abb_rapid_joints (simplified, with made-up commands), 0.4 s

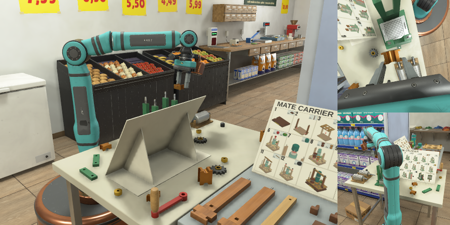R joints -29 -8 96 -7 99 -43, 497 212 1073, -5 -17 -98, -95 32 -1, 45. Base. Camera 1125 -1079 1401, -46 83 -31, 88 48 0
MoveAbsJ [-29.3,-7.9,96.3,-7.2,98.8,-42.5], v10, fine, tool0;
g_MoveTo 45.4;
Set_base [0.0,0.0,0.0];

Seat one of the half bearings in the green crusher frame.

MoveAbsJ [-28.8,-12.3,101.6,-7.5,97.8,-47.2], v150, fine, tool0;
g_MoveTo 35.5;
